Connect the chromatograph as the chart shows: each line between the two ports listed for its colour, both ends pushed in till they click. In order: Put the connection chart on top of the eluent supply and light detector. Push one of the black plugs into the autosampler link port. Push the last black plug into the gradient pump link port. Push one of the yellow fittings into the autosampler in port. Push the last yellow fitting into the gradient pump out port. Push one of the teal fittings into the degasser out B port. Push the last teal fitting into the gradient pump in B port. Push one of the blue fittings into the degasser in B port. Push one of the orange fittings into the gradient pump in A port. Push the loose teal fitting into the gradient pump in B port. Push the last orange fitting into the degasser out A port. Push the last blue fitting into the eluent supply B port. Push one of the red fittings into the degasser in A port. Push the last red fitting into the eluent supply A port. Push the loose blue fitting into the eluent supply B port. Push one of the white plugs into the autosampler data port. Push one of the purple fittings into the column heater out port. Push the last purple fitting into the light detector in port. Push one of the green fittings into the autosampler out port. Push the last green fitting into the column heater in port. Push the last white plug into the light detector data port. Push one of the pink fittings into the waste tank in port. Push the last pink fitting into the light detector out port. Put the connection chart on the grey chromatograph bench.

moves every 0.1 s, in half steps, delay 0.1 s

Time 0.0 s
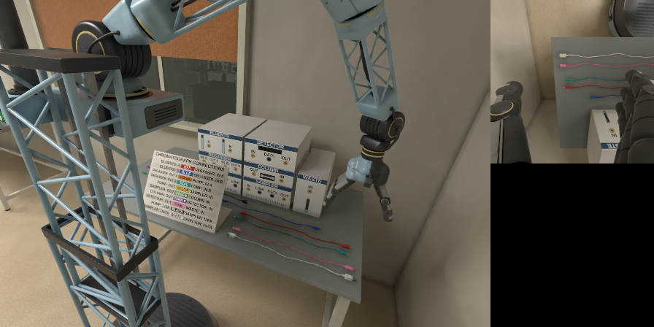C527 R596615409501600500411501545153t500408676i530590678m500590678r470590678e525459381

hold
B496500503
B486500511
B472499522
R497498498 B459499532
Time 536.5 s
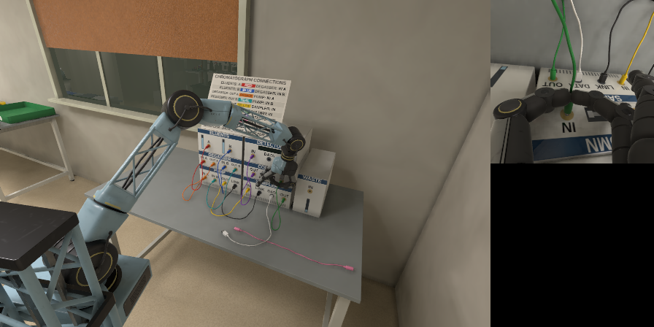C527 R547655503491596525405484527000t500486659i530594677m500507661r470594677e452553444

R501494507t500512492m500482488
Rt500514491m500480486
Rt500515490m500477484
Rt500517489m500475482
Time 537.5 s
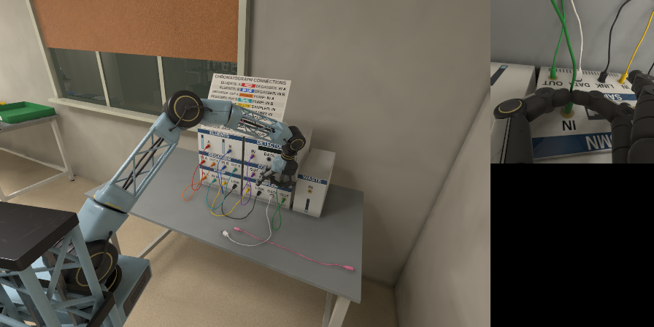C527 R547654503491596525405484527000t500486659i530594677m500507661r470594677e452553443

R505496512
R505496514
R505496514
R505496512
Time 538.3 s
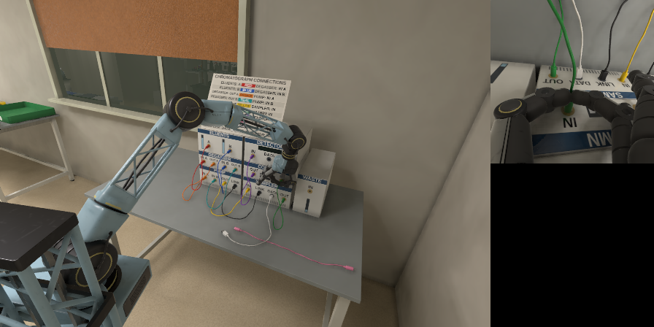C527 R548654504491597524405484527000t500487659i530594677m500507661r470594677e452554444

R501498502t500509493i500512494m500487489r500512494
R501500502t500497498i500519489m500503497r500523486
Rt500492500i500526483m500512499r500522486e497504505
R501498502t500491501m500513501r500516489
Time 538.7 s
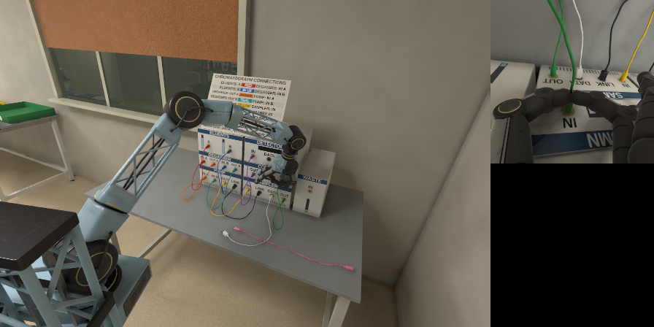C527 R548654504491596525405484527003t500485657i530613666m500511658r470614665e452554444

Rt500491501i500511491r500511491
R500492497t500494500m500504501r500506495
R496486490t500499499i500503497m500501500
R490474479m500499500r500503497
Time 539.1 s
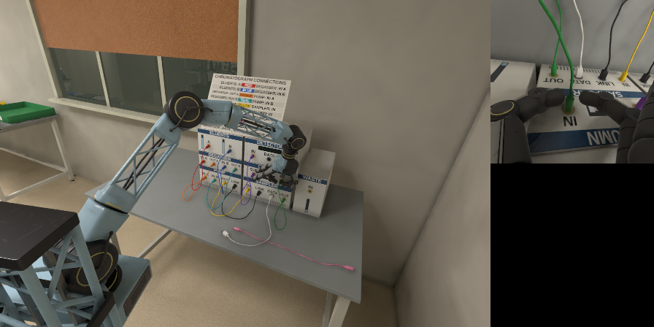C527 R548652503491596525405484527020t500477658i530622660m500520660r470623658e451553444

R488468471i500504496r500501499
R489468451r500501499
R492474433498502501500r500502498
R493472410498520501500i500504496e470454465
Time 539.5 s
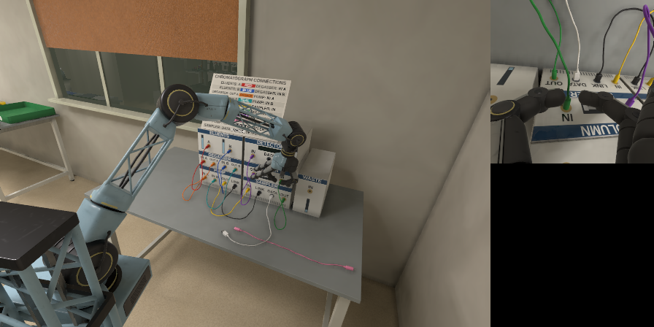C527 R545646494491596525405484528018t500478657i530622659m500519660r470623659e448546438

R491468402500542500500e451446463
R485472410499566498500i500503497
R484480424499584498500r500503497
R480488443499590498500e421464492
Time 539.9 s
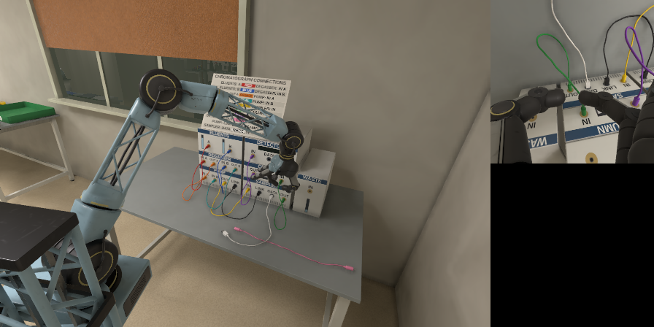C527 R543641475503596527426484566018t500478657i530621660m500519660r470623659e436535430

R478490453499588498500i500503497e420476506
R474494461496582498500e424486516
R473496466496580498500e426496525
R472498471496578498500i500503497e427506538
